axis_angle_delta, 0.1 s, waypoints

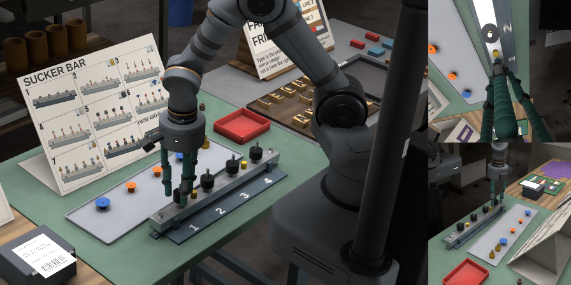R 441 110 83, 0 -1 -100, -87 -49 1, 42. Camera -469 1064 1046, 55 -64 -53, -74 -67 5

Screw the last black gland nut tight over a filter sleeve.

position: 0.0 0.1 0.1; rotation: 0.01 0.01 1.00 27.5
